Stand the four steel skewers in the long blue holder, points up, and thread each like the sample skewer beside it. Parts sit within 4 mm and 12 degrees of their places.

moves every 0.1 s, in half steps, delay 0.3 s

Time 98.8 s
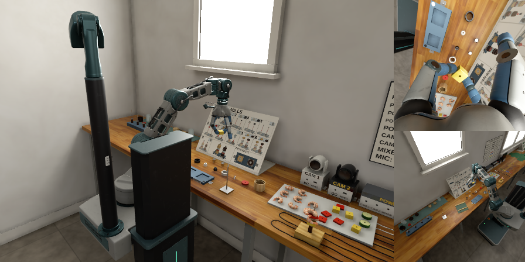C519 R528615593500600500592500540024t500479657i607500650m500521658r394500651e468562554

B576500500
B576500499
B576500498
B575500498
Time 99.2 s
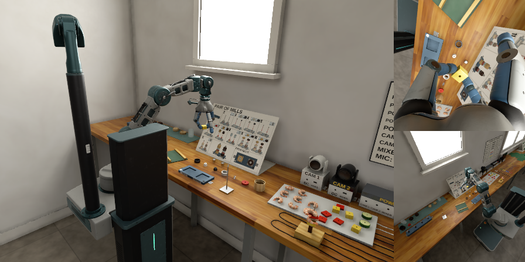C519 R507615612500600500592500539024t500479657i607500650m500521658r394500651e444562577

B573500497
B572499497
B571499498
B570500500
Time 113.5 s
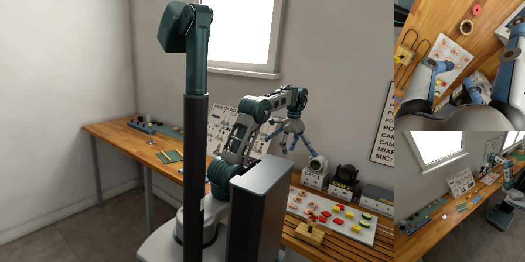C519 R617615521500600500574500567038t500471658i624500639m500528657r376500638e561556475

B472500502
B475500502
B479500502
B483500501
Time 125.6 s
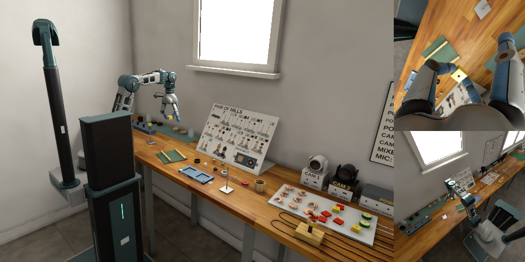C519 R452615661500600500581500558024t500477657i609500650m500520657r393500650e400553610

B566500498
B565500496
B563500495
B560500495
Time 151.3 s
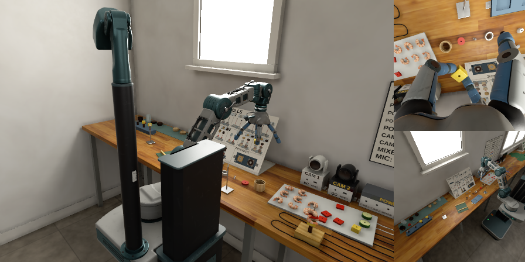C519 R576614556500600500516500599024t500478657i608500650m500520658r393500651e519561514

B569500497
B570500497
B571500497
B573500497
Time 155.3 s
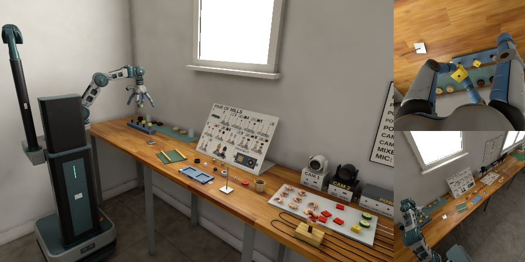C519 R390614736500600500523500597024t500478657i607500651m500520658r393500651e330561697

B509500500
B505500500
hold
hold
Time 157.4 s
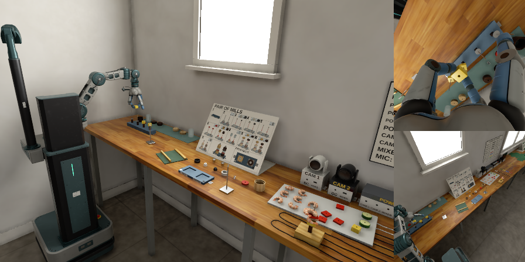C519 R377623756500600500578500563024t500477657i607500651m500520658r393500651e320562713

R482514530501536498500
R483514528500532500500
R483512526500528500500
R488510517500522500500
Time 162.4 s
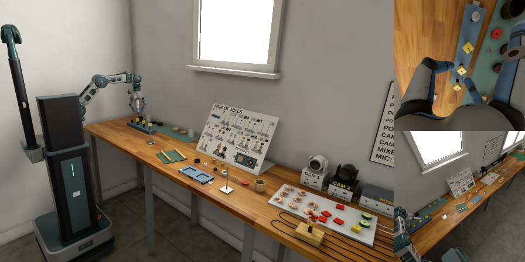C519 R381628758500600500597500526039t500471658i624500638m500529658r376500639e323566715

R525460432497490501500
R522468444499492502500e517492466
R518474455500494500500e513494471
R511482470500496500500e510498482
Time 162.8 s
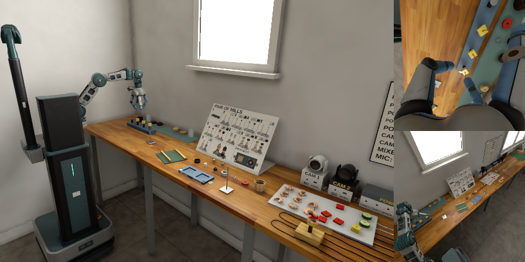C519 R388619742500600500594500535039t500471658i624500638m500529658r376500639e325563707

R505488483500496500500
R504494493500498500500
hold
hold
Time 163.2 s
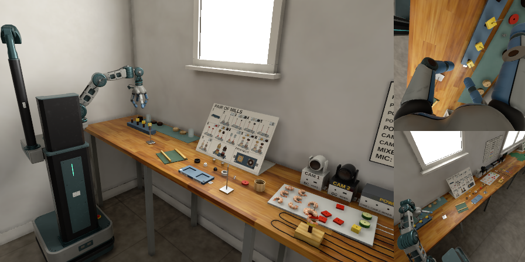C519 R390615735500600500592500538039t500471658i624500638m500529658r376500639e327562702

hold
hold
hold
B497500500
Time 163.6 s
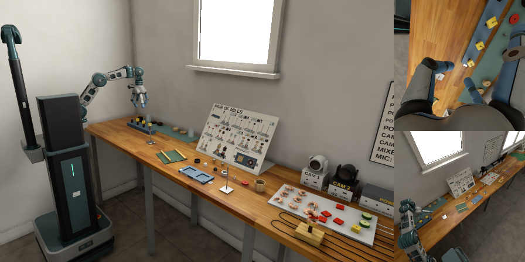C519 R391615735500600500592500538039t500471658i624500638m500529658r376500639e328562702

B494500500
R501498498 B490500500
B487500500
B483500501
B480500501
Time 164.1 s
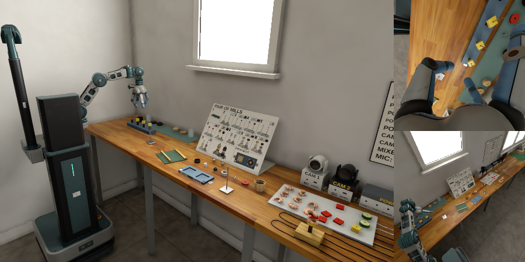C519 R392615733500600500593500538039t500471658i624500638m500529658r376500639e329562700

B477500501
B474500501
B470500501
B467500501
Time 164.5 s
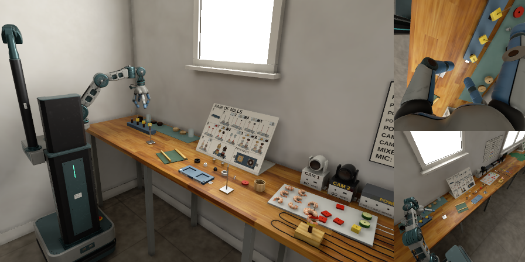C519 R397615728500600500592500538039t500471658i624500638m500529658r376500639e335562694

B464500501
B460500502
B457500502
B455500502
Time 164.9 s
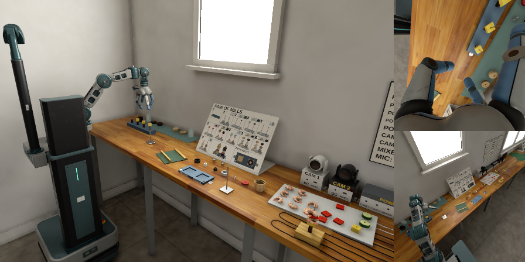C519 R408615717500600500592500538039t500471658i624500638m500529658r376500639e344562684

B452500502
B450500502
B447500502
B444500502
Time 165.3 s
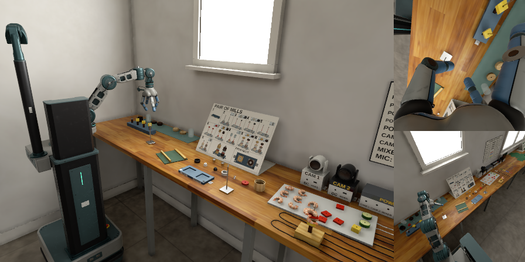C519 R419615705500600500592500539039t500471658i624500638m500529658r376500639e358562670

B442500502
B440500503
B438500503
B436500503
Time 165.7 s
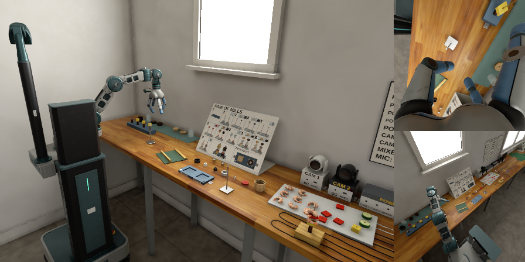C519 R435615689500600500592500539039t500471658i624500638m500529658r376500639e374562653

B434500502
B432500503
B431500503
B429500503
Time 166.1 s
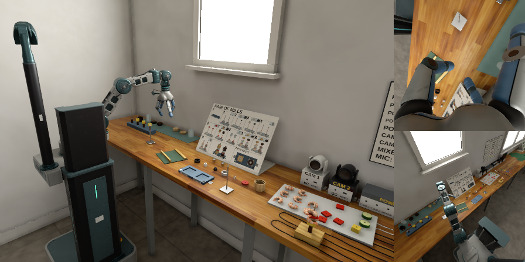C519 R453615670500600500592500540039t500471658i624500638m500529658r376500639e393562634

B428500503
B427500503
B426500503
B425500503
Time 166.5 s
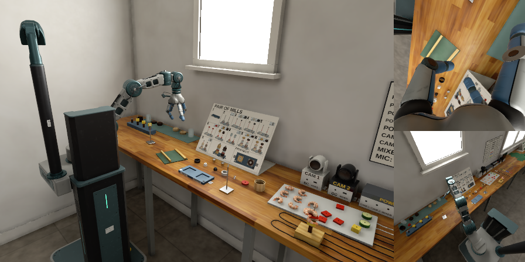C519 R477615647500600500591500541039t500471658i624500638m500529658r376500639e415562612

B424499503
B424499503
B424500501
B424500500
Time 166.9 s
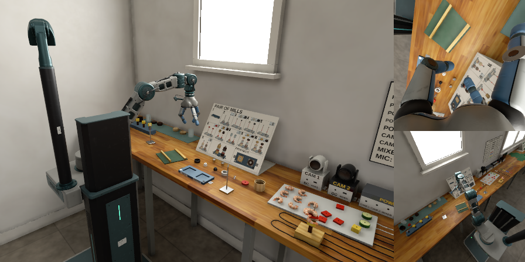C519 R499615625500600500591500542039t500471658i624500638m500529658r376500639e437562590

B423500502
B423500503
B424500503
B425499504
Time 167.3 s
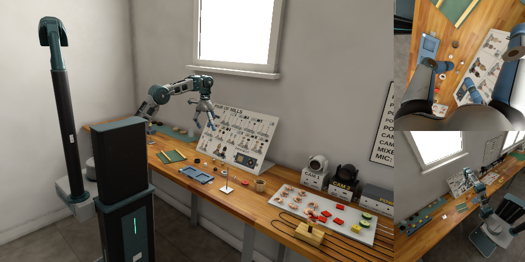C519 R523615603500600500591500542039t500471658i624500638m500529658r376500639e461562567

B425499504
B426500502
B427500500
B428500502
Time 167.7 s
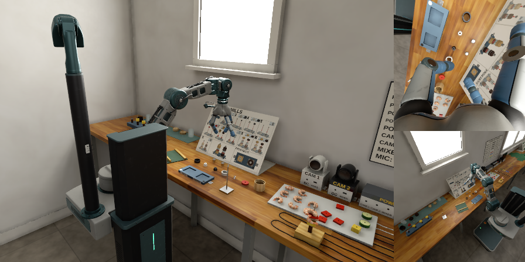C519 R545615582500600500590500544039t500471658i624500638m500529658r376500639e484562545

B429500503
B430500503
B432500503
B434500503
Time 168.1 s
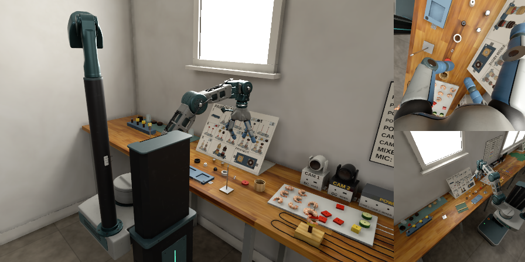C519 R568615560500600500590500544039t500471658i624500638m500529658r376500639e507562524

B435500502
B437500502
B440500502
B442500503
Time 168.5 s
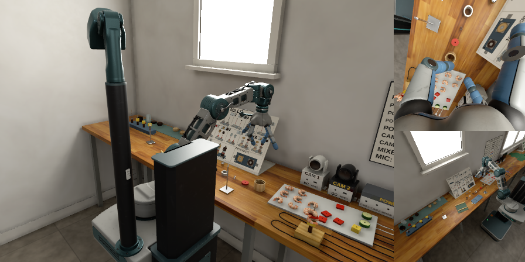C519 R589615541500600500590500544039t500471658i624500638m500529658r376500639e528562504

B444500503
B446500502
B449500502
B452500502
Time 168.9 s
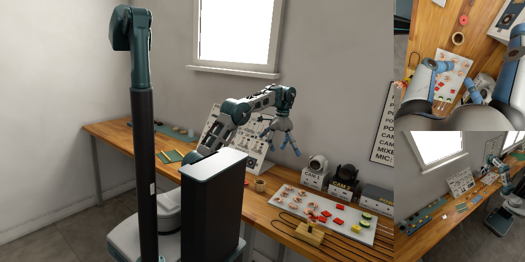C519 R607615525500600500589500545039t500471658i624500638m500529658r376500639e547562487

B454500502
B457500501
B460500501
B463500501
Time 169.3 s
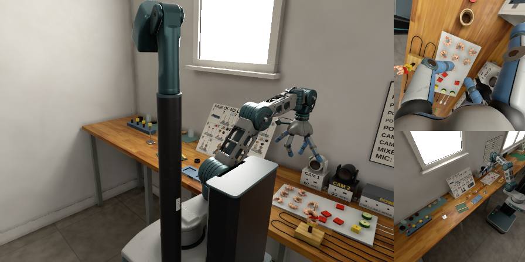C519 R621615513500600500589500545039t500471658i624500638m500529658r376500639e562562473

B466500502
B470500501
B473500501
B476500501
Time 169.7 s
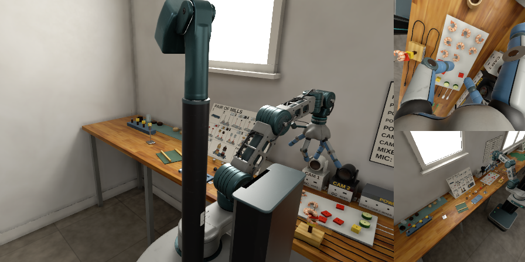C519 R633615502500600500589500546039t500471658i624500638m500529658r376500639e574562463

B479500501
B483500501
B486500500
B489500500
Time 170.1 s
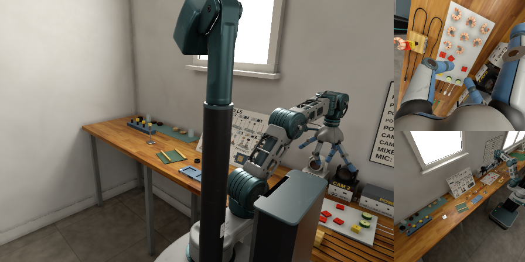C519 R642615494500600500589500546039t500471658i624500638m500529658r376500639e582562456

B493500500
hold
hold
hold
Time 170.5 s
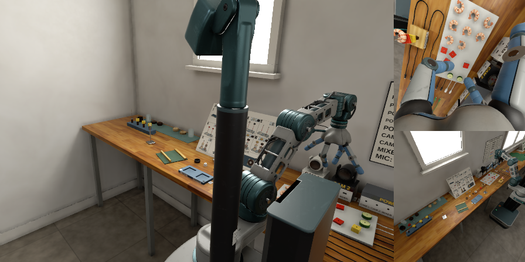C519 R646615491500600500589500546039t500471658i624500638m500529658r376500639e586562453

hold
hold
hold
R506514489500498500500
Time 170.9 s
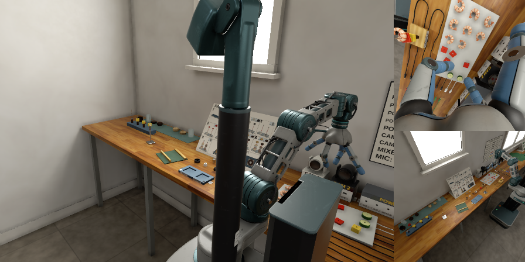C519 R646615491500600500589500546039t500471658i624500638m500529658r376500639e586562453

R512530476500496500500
R521550460500494500500
R526564450500490500500
R531574443500490500500
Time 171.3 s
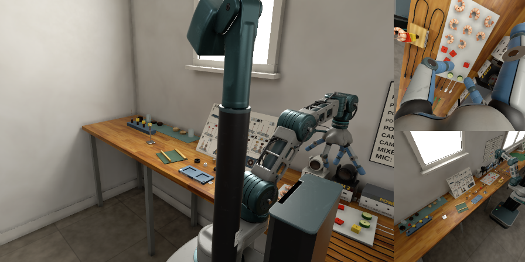C519 R647617489500600500588500547039t500471658i624500638m500529658r376500639e586562451

R533576441500490500500
R531576441500490500500
R531576441501490498500
R531574443501490498500
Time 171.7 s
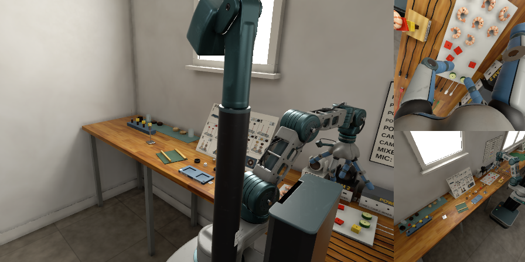C519 R652630479500600500585500553039t500471658i624500638m500529658r376500639e588562446

R529572446500490500500
R526564450500490500500
R522556457500492500500
R517544466499494497500
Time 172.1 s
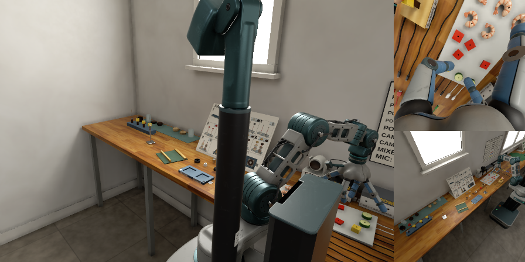C519 R660648465500600500580500560039t500471658i624500638m500529658r376500639e594564442

R514534475
R510522482501498498500
R506514487500498500500
R502508492
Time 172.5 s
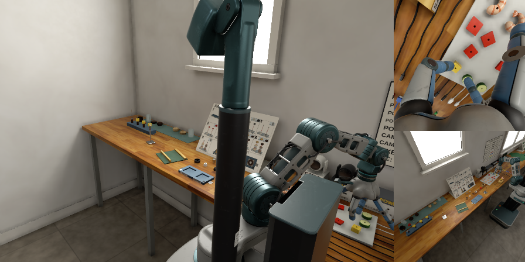C519 R663657459500600500577500563039t500471658i624500638m500529658r376500639e599567439

hold
hold
hold
hold
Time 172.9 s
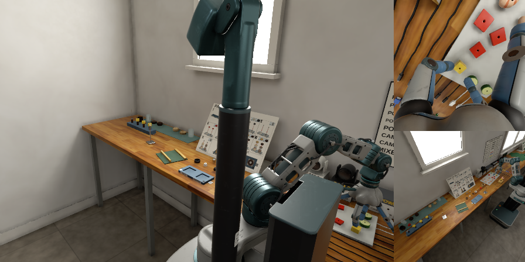C519 R664660456500600500577500564039t500471658i624500638m500529658r376500639e600568438

R500516500
R500534500
R502540501
R501536503500498500500
R500528500501498498500
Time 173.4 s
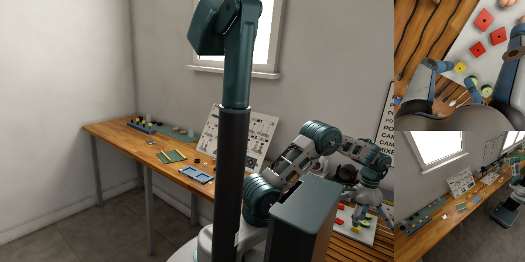C519 R665663456500600500577500564039t500471658i624500638m500529658r376500639e601569439

R498520499
R500510500
hold
hold
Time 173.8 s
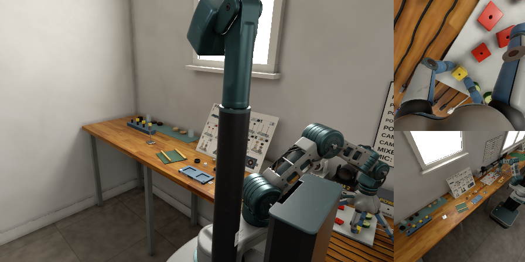C519 R665670456500600500576500565039t500471658i624500638m500529658r376500639e603571439

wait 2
Rt500506500m500494500
hold
Rt500506500
Rt500506500m500494500
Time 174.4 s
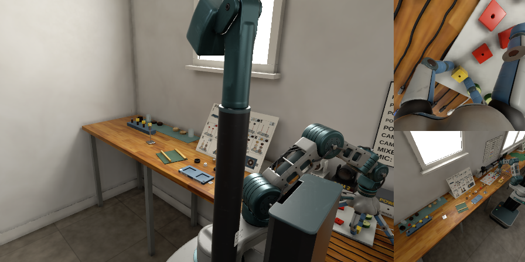C519 R665670456500600500576500565034t500474658i624500638m500526658r376500639e603571439

Rt500502499m500497499
Rt500504498i497500503m500493497r502500502
Ri495500505r505500504
Rt500505498i493500506m500493497r506500506
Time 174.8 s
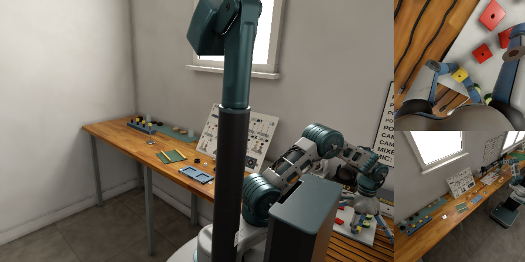C519 R665670456500600500576500565025t500478658i624500638m500522658r376500639e603571439

Ri493500505r506500505
Ri494500505r507500505
Ri493500505r505500503
R500498500i493500505r505500503
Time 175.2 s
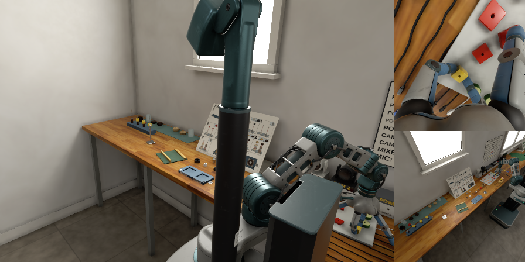C519 R665670456500600500576500565024t500479657i617500644m500521657r382500643e603571439

R499480502i497500502r506500504
R496458505i497500502
R481436519500502500500
R468426536499504502500
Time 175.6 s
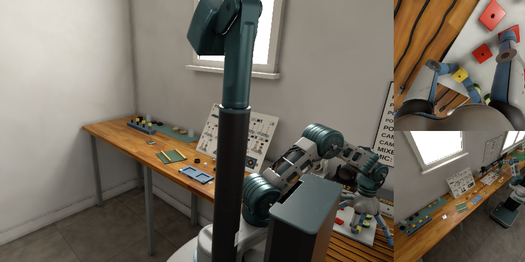C519 R665667457501600500576500565024t500479657i610500649m500521657r390500649e603570439

R452430554499506502500
R442440566500508500500
R436444570500508500500e447470523
R435444572500508500500
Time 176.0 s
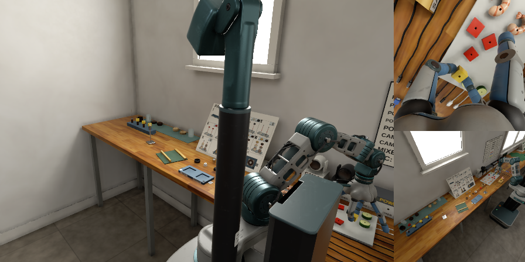C519 R657653465500600500578500562024t500479657i609500650m500521657r392500650e594564442

R439446569499508502500
R437446573499508502500
R437446573499508502500
R436446570502506501500
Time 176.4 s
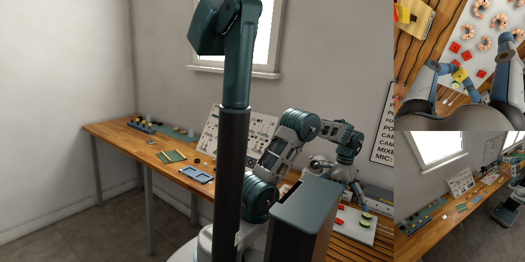C519 R646643478501600500581499558024t500479657i609500650m500521657r392500650e583559447

R436444570502506501500
R436444570500508500500
R439446569499508502500
R441450567499508502500
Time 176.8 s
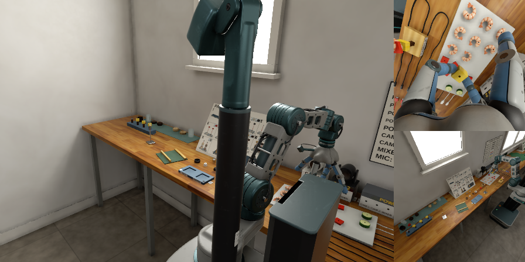C519 R632632493501600500584499554024t500479657i609500650m500521657r392500650e573556452

R447454561500506500500
R452460554500506500500
R462466542
R471474533499504502500
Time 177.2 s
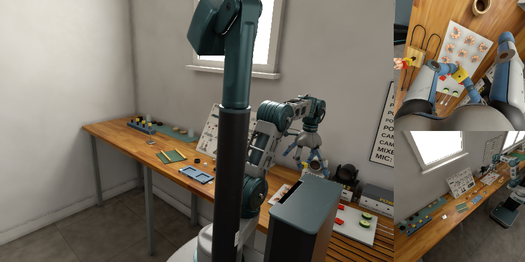C519 R619620508501600500588499548024t500479657i609500650m500521657r392500650e567556458

R480482523
R487488515
R494494506
hold
